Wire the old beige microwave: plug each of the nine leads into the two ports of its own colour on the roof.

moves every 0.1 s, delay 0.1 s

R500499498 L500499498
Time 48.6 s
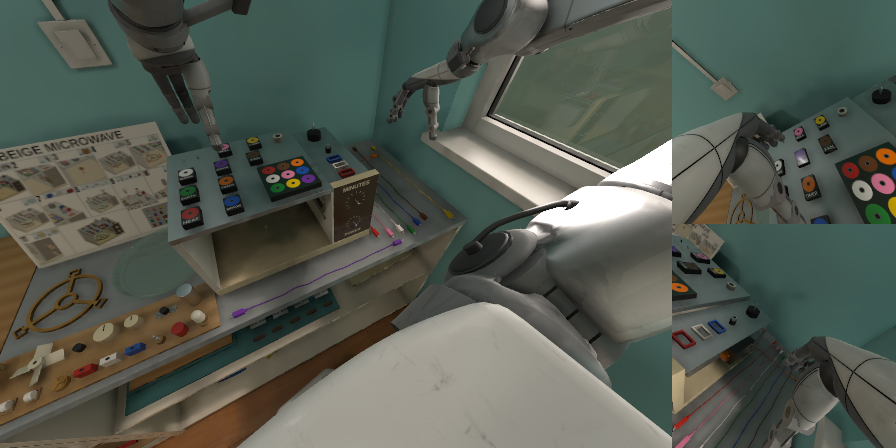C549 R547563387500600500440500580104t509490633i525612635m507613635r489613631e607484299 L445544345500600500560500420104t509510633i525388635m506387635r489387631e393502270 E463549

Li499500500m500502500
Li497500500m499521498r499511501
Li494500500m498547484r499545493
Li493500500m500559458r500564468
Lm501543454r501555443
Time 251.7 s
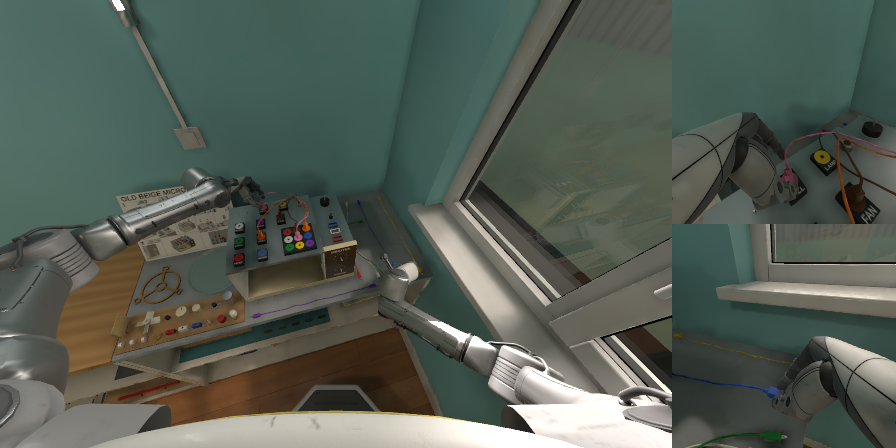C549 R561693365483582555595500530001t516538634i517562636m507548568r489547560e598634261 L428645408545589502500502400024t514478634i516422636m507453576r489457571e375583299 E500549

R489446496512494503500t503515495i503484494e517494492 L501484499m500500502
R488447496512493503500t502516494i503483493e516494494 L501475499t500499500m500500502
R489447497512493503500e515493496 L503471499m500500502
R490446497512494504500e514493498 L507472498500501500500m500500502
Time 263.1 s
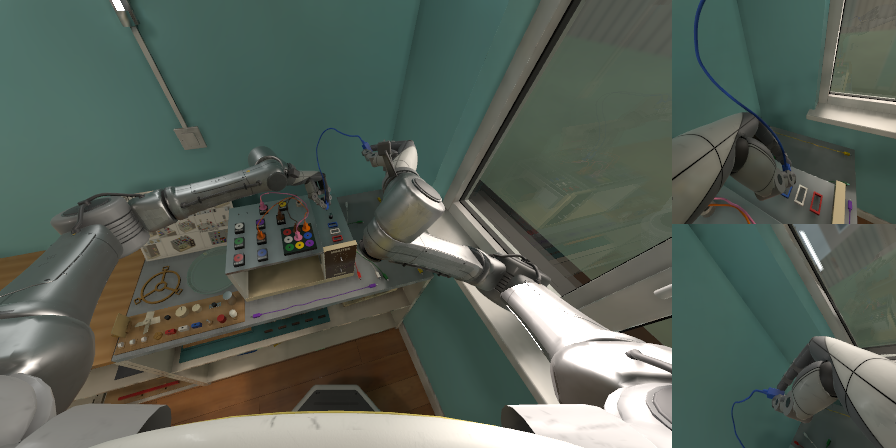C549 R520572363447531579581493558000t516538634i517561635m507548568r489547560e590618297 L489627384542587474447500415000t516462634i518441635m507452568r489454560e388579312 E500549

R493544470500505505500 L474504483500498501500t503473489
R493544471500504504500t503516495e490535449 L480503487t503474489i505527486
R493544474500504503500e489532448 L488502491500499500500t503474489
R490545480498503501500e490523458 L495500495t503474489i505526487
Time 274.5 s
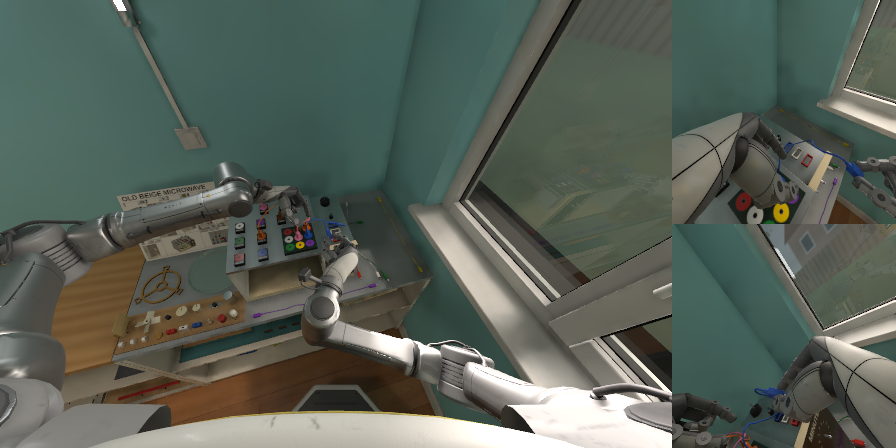C549 R496627349466526590591484539001t516538634i517562635m507548569r489547561e568640268 L475626367551580469469483406021t514476634i516423635m507453580r490456571e374579300 E500549

R498499499504501500500t503507498e496499503 L500489485486487498500
Rt503507498e498499502 L500489485486488499500
Rt502507498 L501488485486488499500
Rt502507498 L501489485487488498500
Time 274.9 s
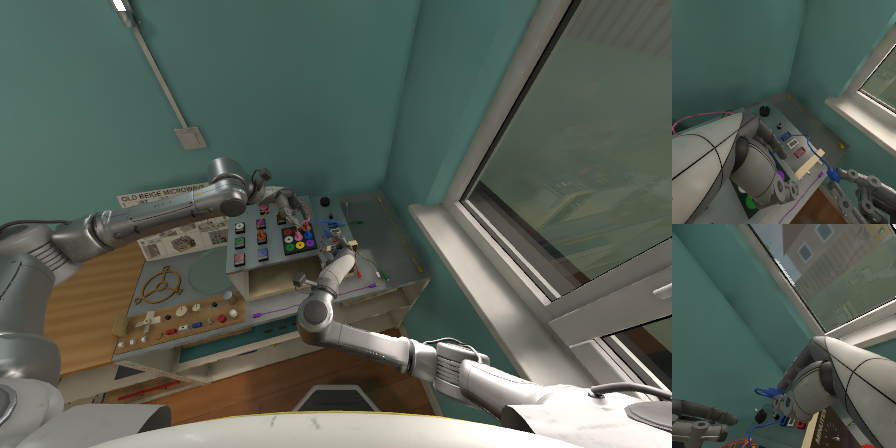C549 R496626349466522592591483538001t516538634i517562635m507548569r489547561e568640268 L475621361559572463486464408021t514476634i516423635m507453580r490456571e372577298 E500549

Rt502507498 L500489485487488498500
Rt502507498 L500489485486488498500
Rt502507498 L502492487486488498500
Rt502507498 L506498490486488499500
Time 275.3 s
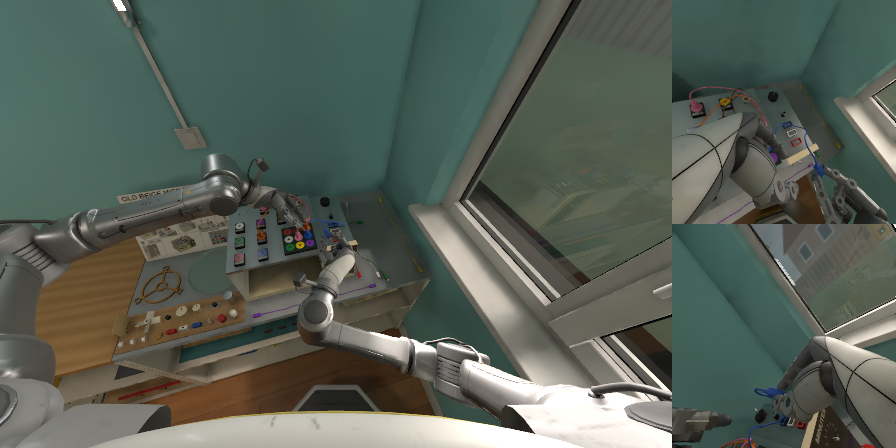C549 R496626349466522591591483538001t516538634i517562635m507548569r489547561e568640268 L476617355569562462501447416021t514476634i516423635m507453580r490456571e370575297 E500549

Rt502507498 L511505495487488499500
Rt502507498 L516510500487489498500
Rt502507498 L515512502489491499500
Rt502507498 L511509502493493499500
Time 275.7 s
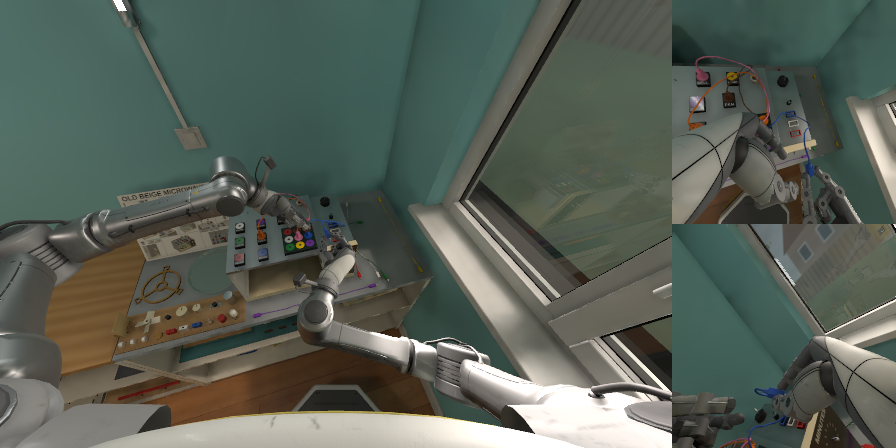C549 R496626349466523591591483538001t516538634i517562635m507548569r489547561e568640268 L481620355576553463513431428021t514476634i516423635m507453580r490456571e374579300 E500549

Rt502507498 L507505500496496500500
Rt502507498
Rt502507498
Rt502507498
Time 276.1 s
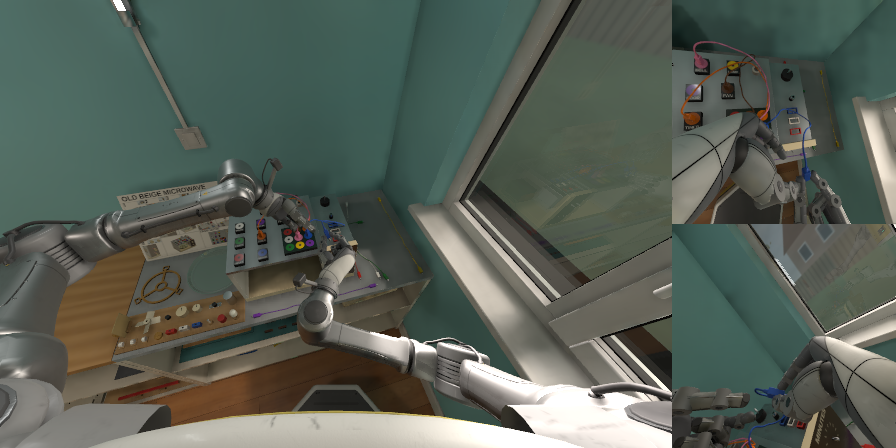C549 R496626349466523591591483538001t516538634i517562635m507548569r489547561e568640268 L482621355577552463515429431021t514476634i516423635m507453580r490456571e375580301 E500549

Rt502507498
Rt502507498 L503500499t501497500i500502500
Rt502507498 L506500499t501496500i500504500
Rt502507498 L511502498501500500500t501496500
Rt502507498 L516503497t500499500i500501500
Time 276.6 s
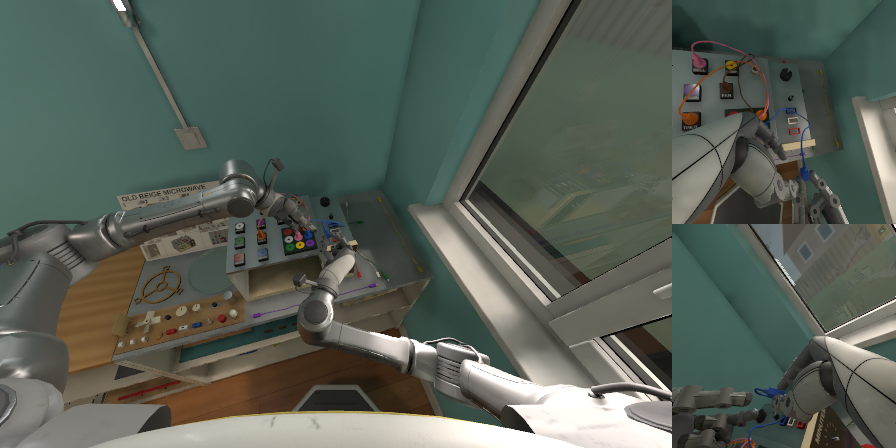C549 R496626349466523591591483538001t516538634i517562635m507548569r489547561e568640268 L484622355577552464515429431017t515472634i517426635m507453580r490456571e377581302 E500549

Rt502507498 L519504496t501492498i501507498m500500499r500500499
Rt502507498 L518504497t500500501i499500500m499500500r499500500
Rt502507498 L515504498t500497499i500504499
Rt502507498 L510502499501500500500t501487497i502513497m500500498r500500498
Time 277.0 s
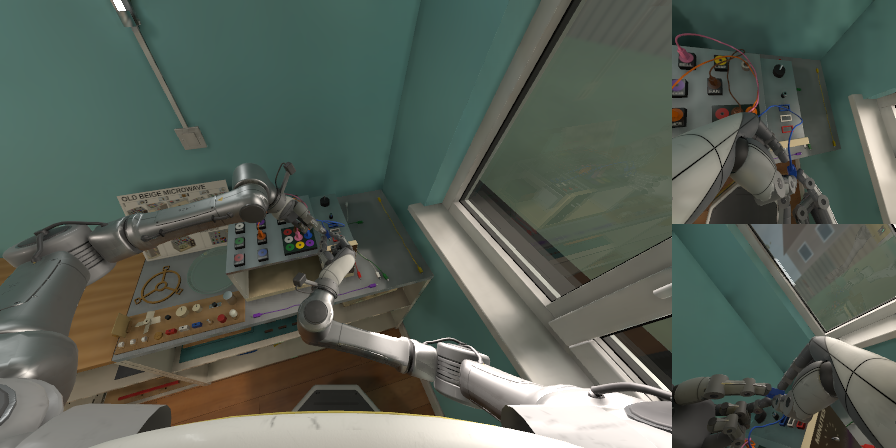C549 R496626349466523591591483538001t516538634i517562635m507548569r489547561e567640268 L491624354577552464515429431013t515470634i516428635m507453580r489456571e381584304 E500549

Rt502507498 L505500498t500501500i500500501m500500501r501500500
Rt502507498 L502499498t500494499i500504499m500500499r501500499
Rt502507498i501492497 Lt498510502i498491502m500500502r500500501
Rt502507498 Lt499506501i499495501
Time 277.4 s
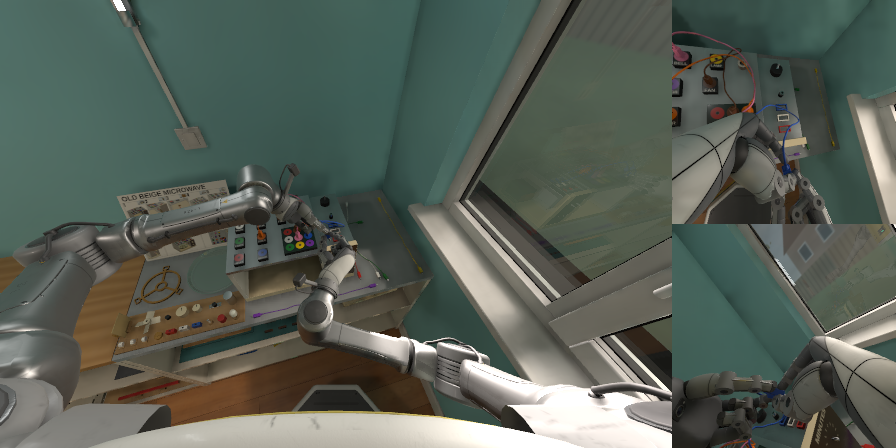C549 R496626349466523591591483538001t516538634i517562635m507548569r489547561e568640268 L492624354577552464515430430005t516465633i517433634m507453579r490456570e382585304 E500549

Rt502507498 Lm500500501
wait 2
Lt501495500i500503500
Li500505500
Rt503507498 Li500505500
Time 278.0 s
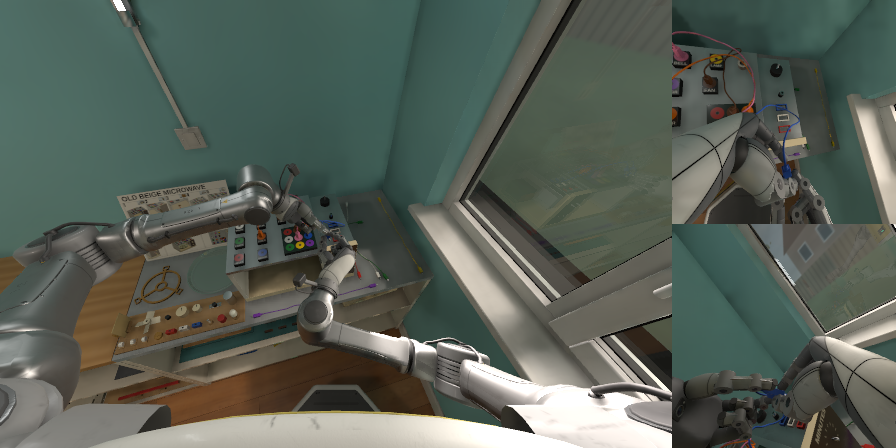C549 R496626349466523591591483538001t516538634i517561635m507548569r489547561e567640268 L492624354577552464515430430012t515469634i517429636m507453580r489456571e382585304 E500549

Rt503507498 Lt500496500i500505500
Rt503507498i501493498 Li500505500
Rt503507498 Lt501497500i501505500
Rt503507498 Lt501497500i501505500
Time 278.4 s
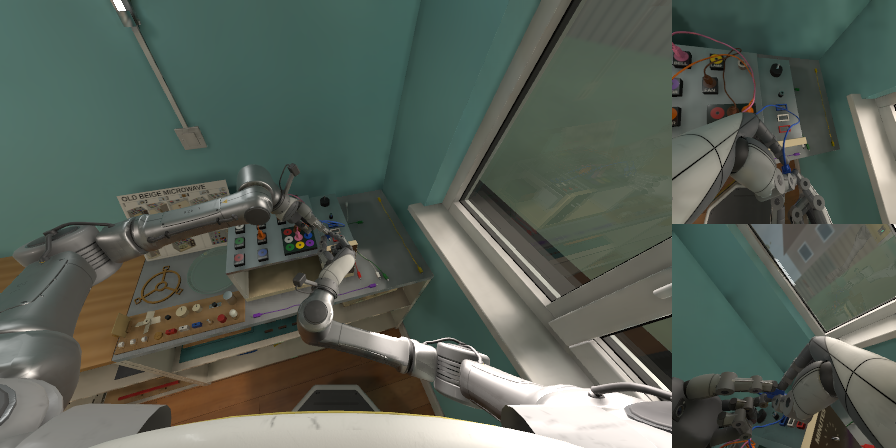C549 R496626349466523591591483538001t516538634i517561635m507548569r489547561e567640268 L492624354577552464515430430004t516464634i517436636m507453580r489456571e382585304 E500549

Rt503507498 Lt501496500
Rt503507498 Lt500496499i500505498
Rt502507498 Lt501485495i502516494m500500497r500500498
Rt502507498 Lt503475489i505526487r500500497
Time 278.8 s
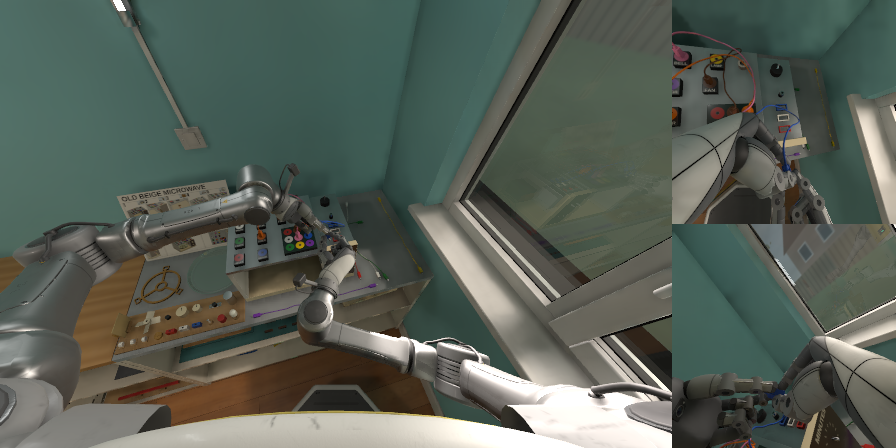C549 R496626349466523591591483538001t516538634i517562635m507548569r489547561e567640268 L492624354577552464515430430001t516463634i517438636m507453580r489456571e382585304 E500549

Rt502507498 Lt503471487i506529486m500500496r500500497
Rt502507498 Lt503471487i506529485m500500497r500500497
Rt503507498 Lt503471488i506529486m500500497r500500497
Rt503507498 Lt503472488m500500497r500500497
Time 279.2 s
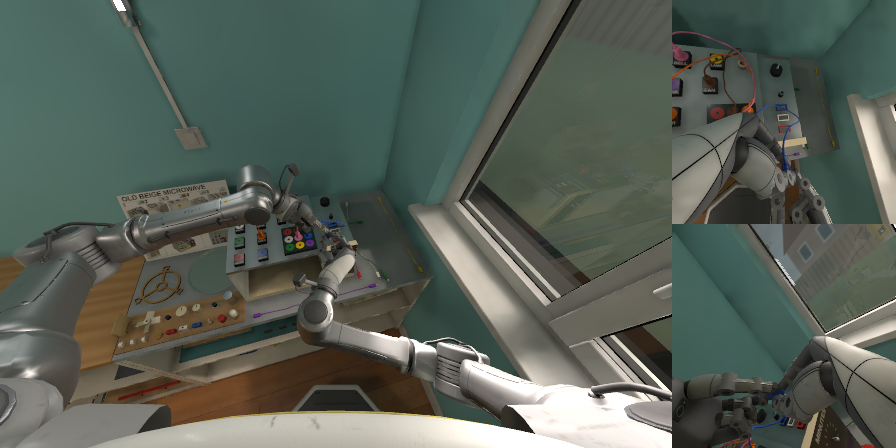C549 R496626349466523591591483538001t516538634i517562635m507548569r489547561e567640268 L492624354577552464515430430000t517461634i517440635m507453576r489456567e382585304 E500549

Rt502507498 Lt503471488m500500497r500499497
Rt502507498 Lt503471487m500500497r500499497
Rt502507498 Lt503472488i506528486m500500497r500499497
Rt502507498 Lt503473488m500500497r500499497
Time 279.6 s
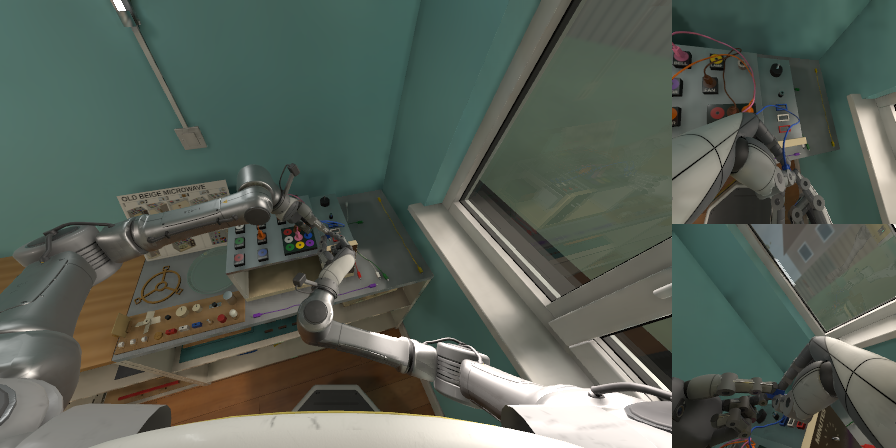C549 R496626349466523591591483538001t516538634i517562635m507548569r489547561e567640268 L492624354577552464515430430000t517461634i517440635m507453573r489455563e382585304 E500549

Rt502507498 Lt502473489i505527487m500500497
Rt502507498 Lt502473489m500500497r500499498
Rt501503499i500496499 Lt502474489m500499498r500499499
Rt500501500i500499500 Lt503474489i505526487m500499498
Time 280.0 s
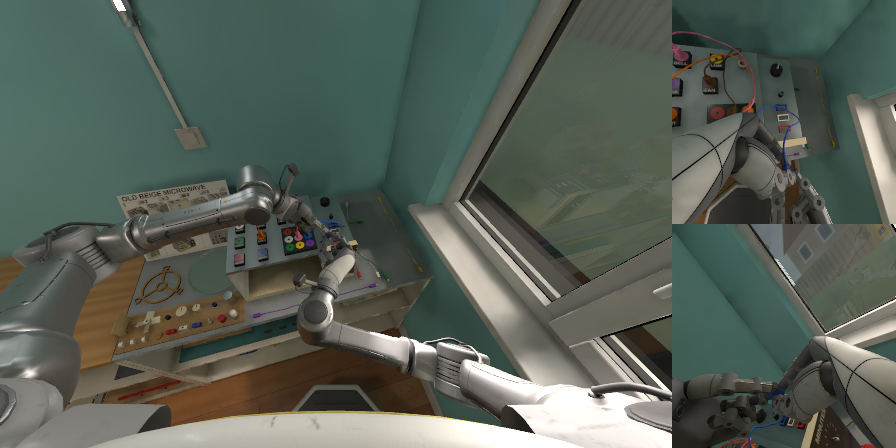C549 R496626349466523591591483538001t516538634i517562635m507548569r489547561e567640268 L492624354577552464515430430000t517461634i518440635m507452569r489454560e382585304 E500549

Rt500499500i500501500 Lt502474489
Lt503474489
Rt500499500i500501500 Lt502473489
Rt500499500i500502500 Lt502473488i505527487
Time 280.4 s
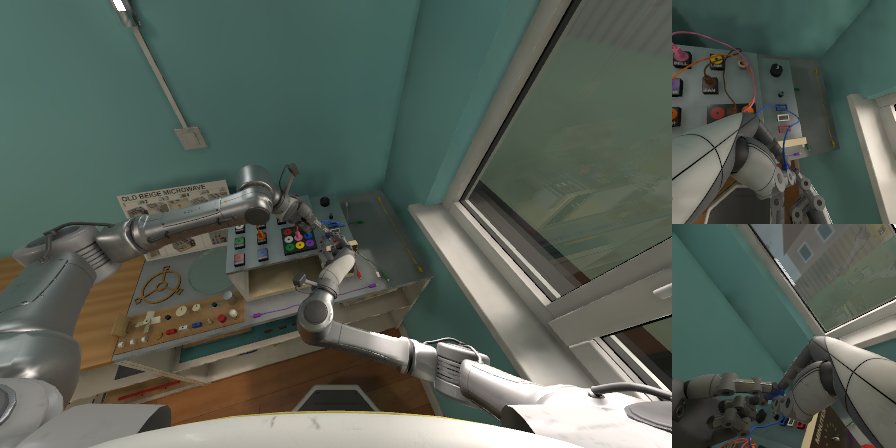C549 R496626349466523591591483538004t516536634i517563636m507548569r489547561e567640268 L492624354577552464515430430000t517461634i517440635m507451568r489454560e382585304 E500549

Rt499495500i499506500 Lt503473488
Ri499506500m500498504r500498505 Lt502473488
Rt499497500m500499504r500499506 Lt503473488
Rm500499508r500499506 Lt503473488
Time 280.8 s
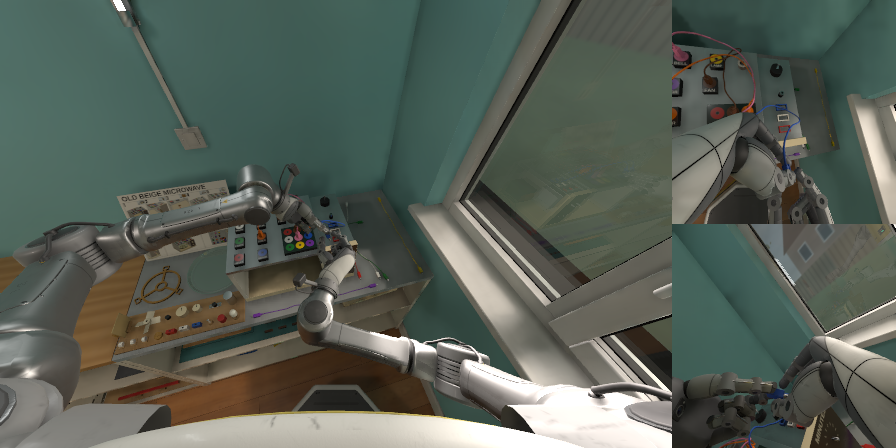C549 R496626349466523591591483538010t515531634i516569636m507547572r489545565e567640268 L492624354577552464515430430000t517461634i518440635m507451568r489454560e382585304 E500549

Rr500499505 Lt503473488
R501499498m500500505r500498504 Lt503473488
R503498495 Lt503473488
R504497490m500500502 Lt503473488
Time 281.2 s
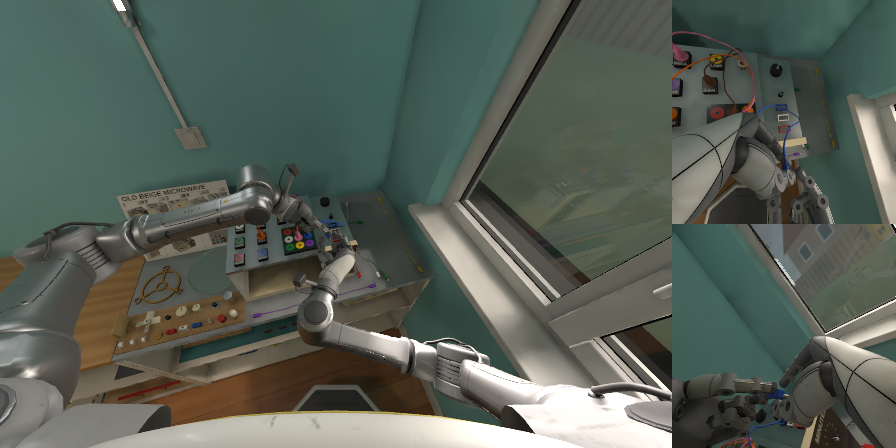C549 R496626348466523591591483538011t515531634i516570636m507547578r489544571e568640268 L492624354577552464515430430000t517461634i518440635m507451568r489454560e382585304 E500549

R506497488499500500500m499500502r500500501 L498498498502501501500t503473488
R509497488496499501500 L493496496505503502500t503473488
R511499491492498501500 L488494494509505503500t503473488
R513501496487496501500e511500496 L486492494512507504500t503473488
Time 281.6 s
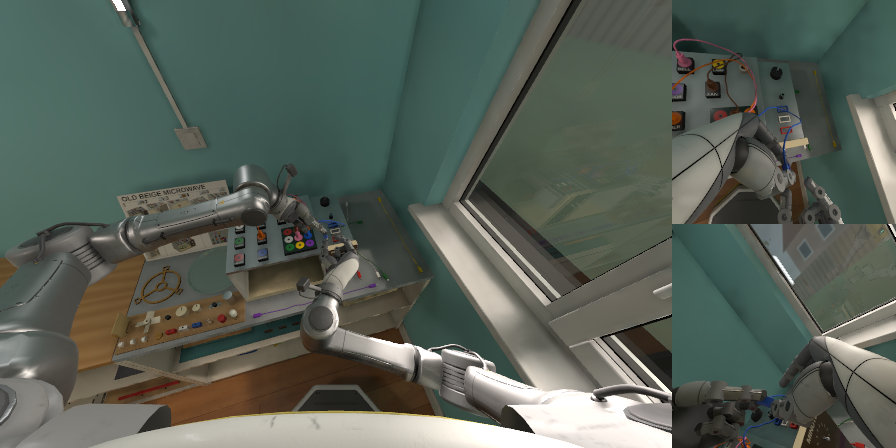C549 R499626344465528589591486540011t515531634i516570636m506547580r489544571e570641264 L489623353575557465514435425000t517461634i518440635m507451568r489454560e379584303 E500549

R513503501485495501500 L488490495514507505500t503473488
R514503503484495501500 L492489496515508505500t503473488
R511503503486496501500 L495488497515508505500t503473488e492490497
R508502501490497501500 L495488497515508505500t503473488
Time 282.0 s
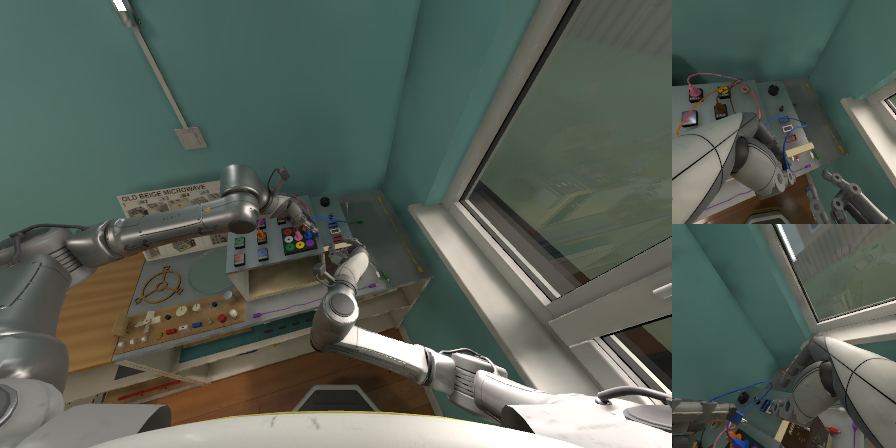C549 R503628345458546578587497548011t515531634i516570636m506547580r489544571e574641263 L484619352566569471509454412000t517461634i518440635m507451567r489454560e375580300 E500549

R505500500495498500500 L495487496516508505500t503473488
L495488496516508505500t503473488
L495488496515508505500t503473488
L496488496515508505500t503473488
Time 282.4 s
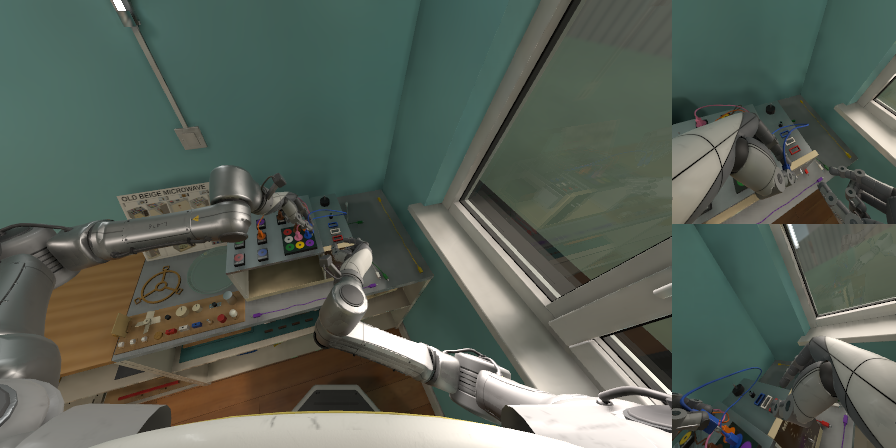C549 R504628345457550575586500550011t515531634i516570636m506547580r489544571e575641263 L481615352557579480500476403000t517461634i518440635m507451567r489454560e372578298 E500549

R501500499 L496489496515508505500t503473488
L496489496514508505500t503473488
L496491496512507504500t503473488
L497493497509504503500t503473488
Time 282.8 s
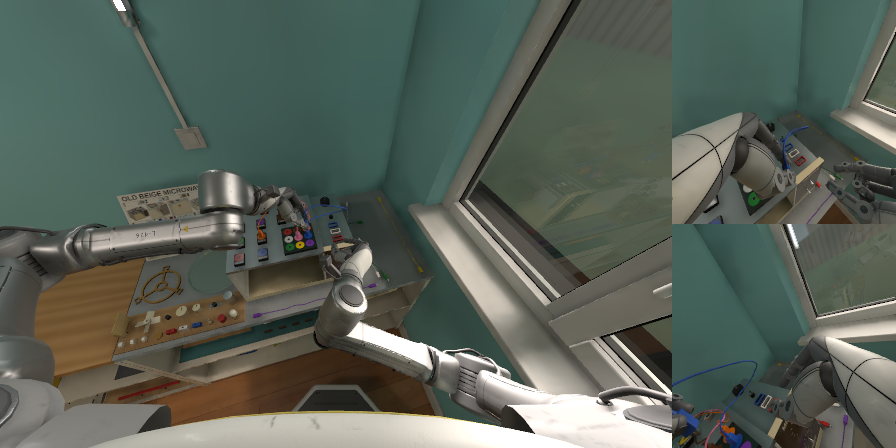C549 R504629345457550575587500550011t515531634i516570636m506547580r489544571e575641263 L479611351550586492490496401000t517461634i518440635m507451567r489454560e369576295 E500549

L499496498505502501500t503473488
Lt503473488
Lt504473488
Lt504473488
Lt504473488
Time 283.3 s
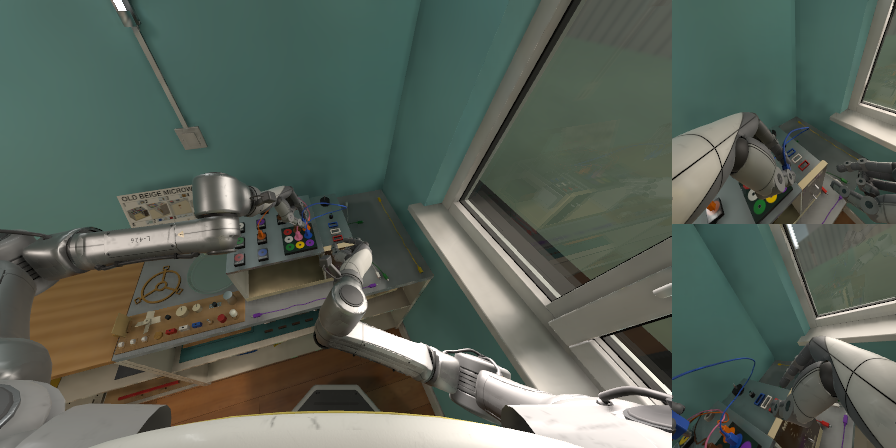C549 R504629345457550575587500550011t515531634i516570636m506547580r489544571e575641263 L478610351549587494488500401000t517461634i518440635m507451567r489454560e368577294 E500549

R505501499499501500500t500497500i500503500 L499500502t504473488
R510506500498502500500t499496500i500504500 L495502508500501501500t504473488
R519514501497504500500e511499495 L488505519t504473488
R530522503496507499500e516499492 L481508531t504473488
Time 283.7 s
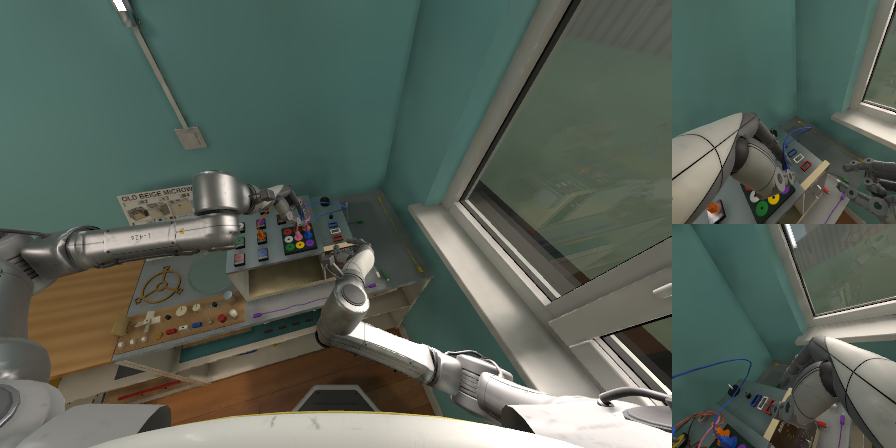C549 R509632346459552575588501547016t515528634i517573636m506547580r489544571e577641262 L475611355548587494487500401000t517461634i518440635m507451567r489454560e368575294 E500549

R538527504495509499500e518499488 L476510539501501501500t504473488
R541530504494509499500e518500486 L473512542t504473488
R542531504494509499500e517499487 L472512542501501501500t504473488
R542531504494510499500e515499489 L472512543t504473488
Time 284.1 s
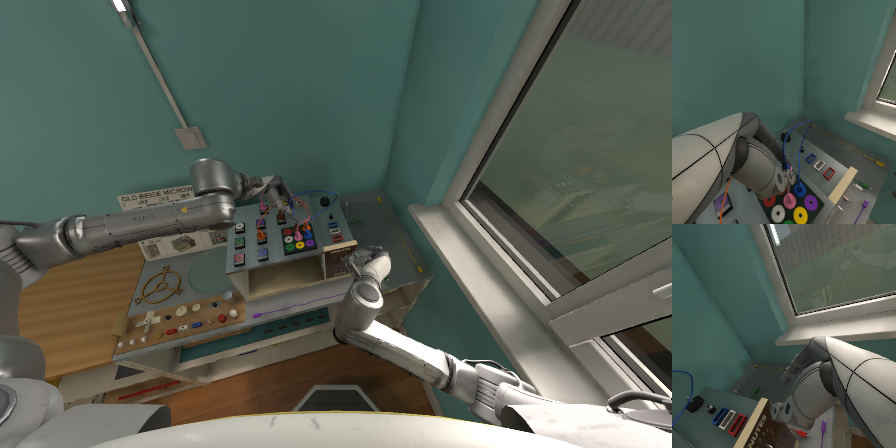C549 R525645348469558575593503536016t515527634i517573636m506547580r489544571e585641255 L464617373547588493485500401000t517461634i518440635m507451567r489454560e367571295 E500549

R542531504494510498500e514498491 L472512543502501501500t504473488
R542531504494510498500e512498492 L472512543t503472488i505529486
R542531505494510499500e511497493 L472512543501500502500t503472488
R542531505493510499500e509497494 L473512542501500502500t503472488
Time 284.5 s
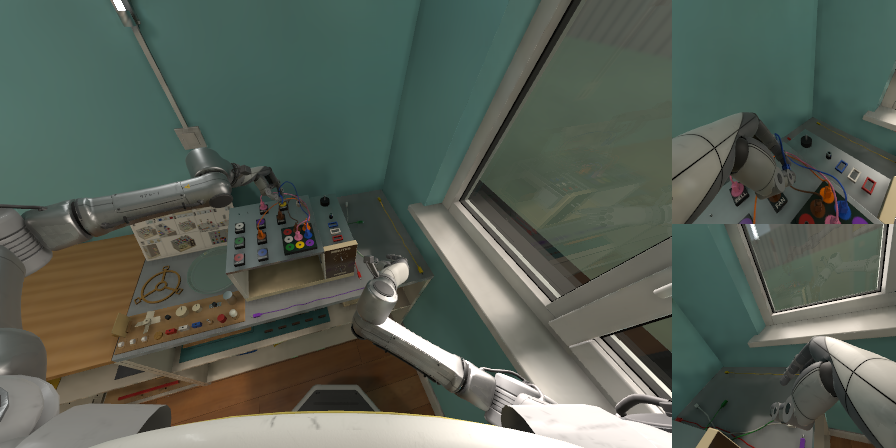C549 R543659350481565573598504522016t515527634i517573636m506547580r489544571e591640251 L451622392546588493484501401000t517461634i517440635m507451567r489454560e370567300 E500549

R542531504493509499500e508497496 L476510532t503473489
R541530504494509499500e507498499 L481508515501499501500t503474489i505527487
R540531505494510498500e505498502 L487507493501498501500t503475490i505526488
R538532506494510498500e501499505 L492504472501496501500t503475490
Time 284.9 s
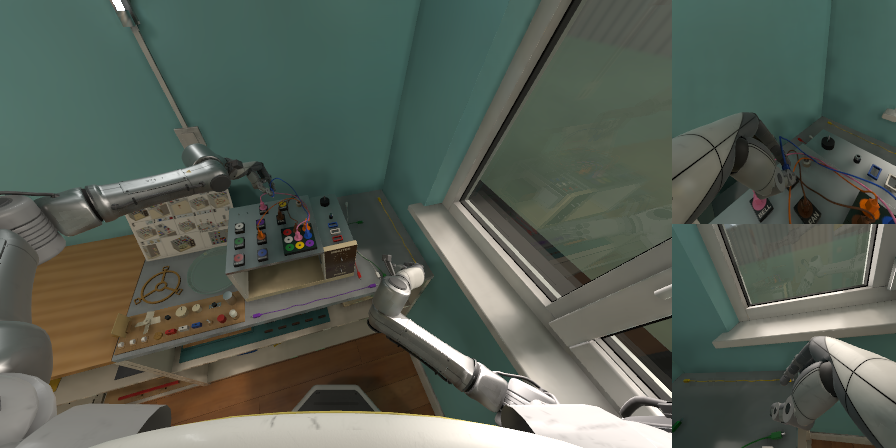C549 R561673352492572569600503508016t515527634i517573636m506547580r489544571e595639249 L442627399545589494484502401000t517461634i518440636m507452567r489454560e371566301 E500549

R533535508493510499500e496500510 L495502458500495501500t502476491
R528538511493510499500e488502515 L497502453500495500500t502476491i504525489
R525540514494510498500e476505514 L498502454500495500500t502476491
R524540516494509499500e474505517 L498502455500495500500t502476491i504524489
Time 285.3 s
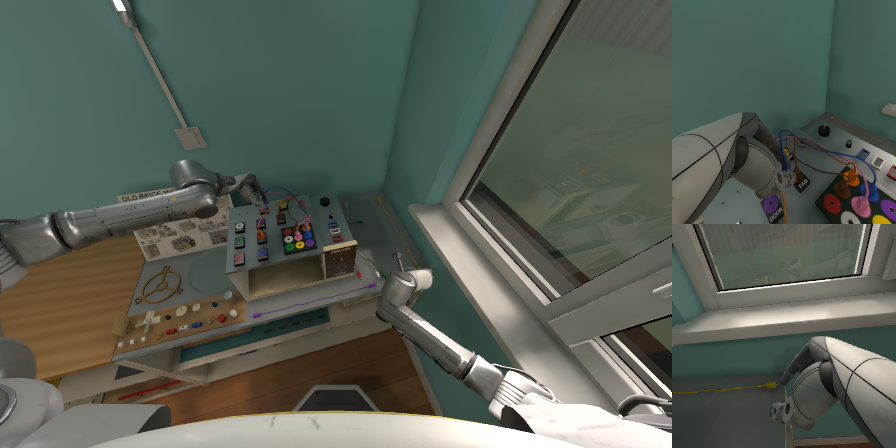C549 R575689357503578562600501493016t515527634i517573636m506547580r489544571e590640254 L440628382545589499492502400000t517462634i519440636m507452567r489454560e361569288 E500549

R527537515495508499500e484500520 L498502455500495499500t502477491i503524489
R532529514497505499500e497496520 L499502455499496499500t502478492i503522490
R532520510498502500500e504495515 L500502462499497500500t502479492i503522491
R526512506499501500500e506496509 L501500472499498500500t502479492i504521491
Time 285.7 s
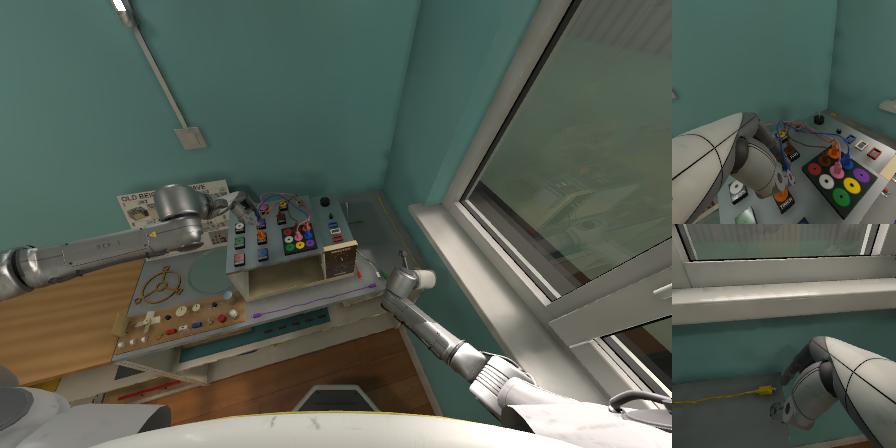C549 R588703363509582557599500485016t515527634i517573636m506547580r489544571e588639260 L439629365545589502499502400000t516462634i517440636m507452567r489454560e355572274 E500549

R516506503 L501500484t502479492
L501500493500500500500t502480493i502521491
Lt502480493
Lt502481494i502520492
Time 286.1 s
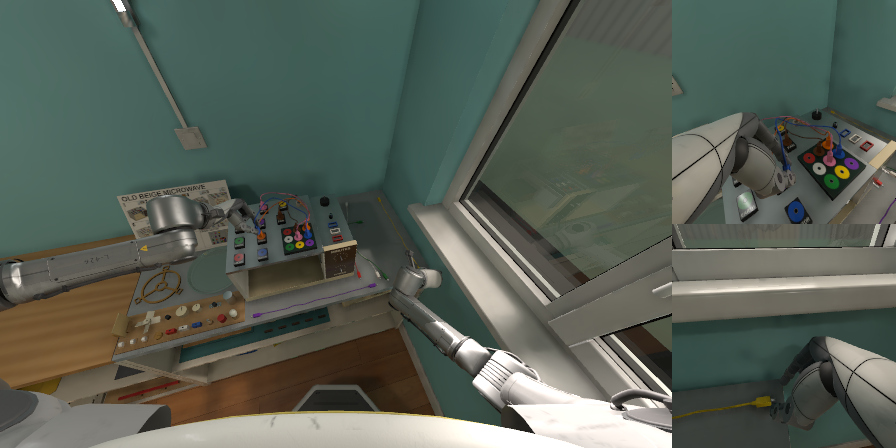C549 R591705364509582557599500485016t515527634i517573636m506547580r489544571e589638261 L439629361545589502500502400000t517462634i523440636m507452567r489454560e354572271 E500549

Lt502481494i498519492
Lt502482494
Lt502482494i501518493
Lt501485495i499516494
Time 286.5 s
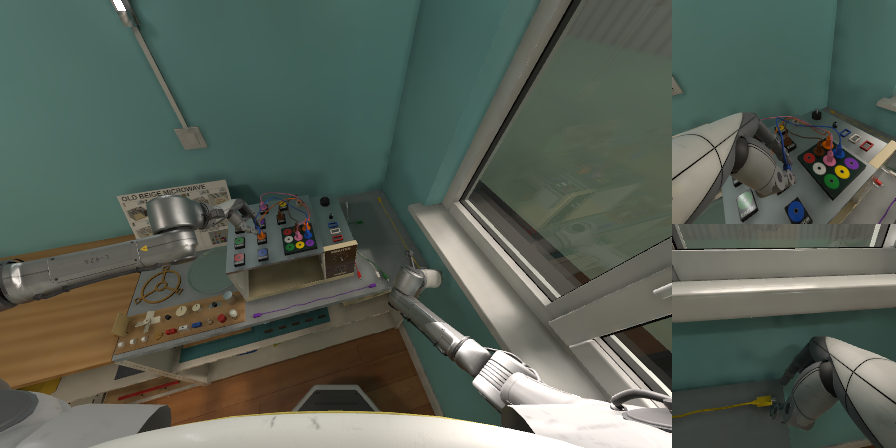C549 R591705364509582557599500485016t515527634i517573636m506547580r489544571e589638261 L439629361545589502500502400000t516462634i521440636m507452567r489454560e354572271 E500549

Lt501486495i499515494
Lt501487496i500514495
Lt501489497i502512496
Lt501489497
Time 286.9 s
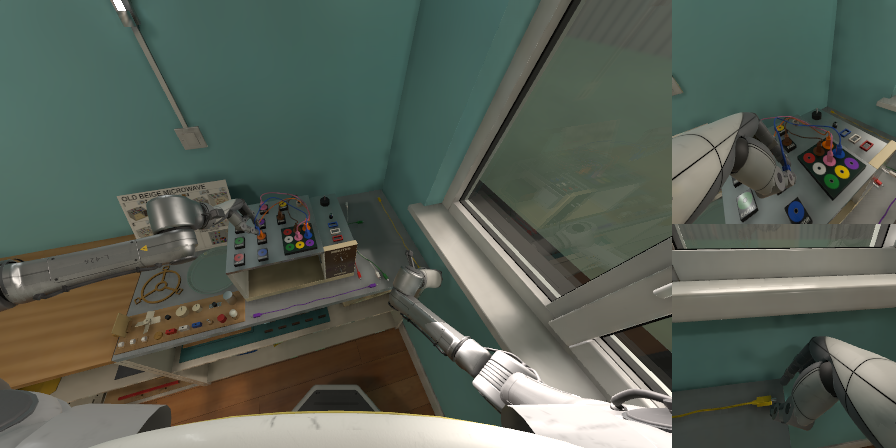C549 R591705364509582557599500485016t515527634i517573636m506547580r489544571e589638261 L439629361545589502500502400001t516462634i517439636m507452567r489454560e354572271 E500549

R501500499 Lt501490497i502511496
R502501501 L501501496t501490498i502510497
R502503504 L500505493t501491498m500500501r500500501
R502507508 L500512489
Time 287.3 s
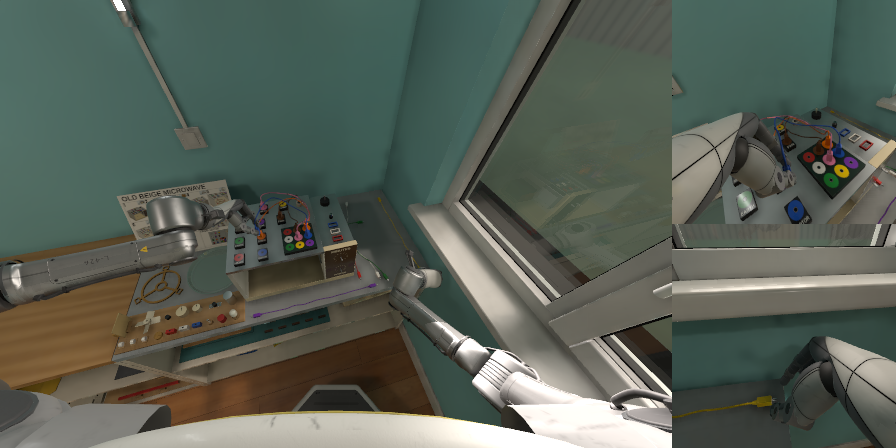C549 R591705365509582557599500485016t515527634i517573636m506547580r489544571e588638262 L439630360545589502500502400001t516463635i518439636m507452567r489454560e354572271 E500549

R503511511 L501518486t501492498i501509498m500500502
R503512510 L501523488t501493498i501507498m500501503r500501502
R502511508500501501500 L501525492t501494498m500501504r500501503
R502510505 L501523495t501494499m500501504r500501504
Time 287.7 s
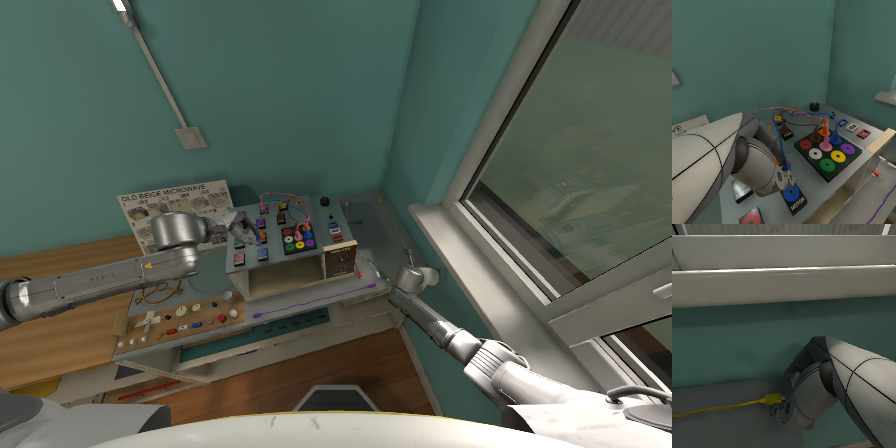C549 R592711370509582557599500484016t515527634i517573636m506547580r489544571e585637268 L439639355545589502500502400001t516463635i518439637m507452571r489455562e355579267 E500549

R502508503 L501519497t501494499i500506498m500500504r500501504
R501507500 L501514498m500500503r500501503
R501504500 L501510498t501494499i500505499m500500503r500501503
R501502500 L500506499t501495499
